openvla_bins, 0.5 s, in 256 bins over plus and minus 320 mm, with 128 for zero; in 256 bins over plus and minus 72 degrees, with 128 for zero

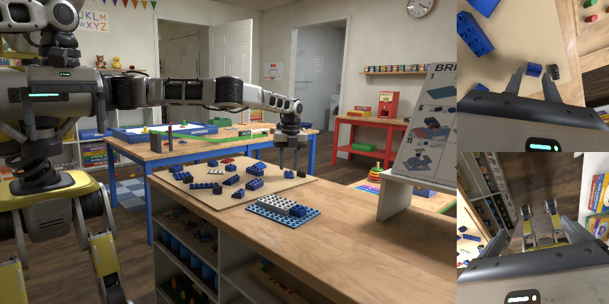R -312 -42 584, -1 97 23, -78 14 -61, 110. L 217 50 1073, 0 97 23, 100 0 3, 39. Base. Camera 1144, 1 -97 -23

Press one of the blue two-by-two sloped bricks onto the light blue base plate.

128 128 128 128 128 128 255 129 136 129 128 129 128 98 128 128 128
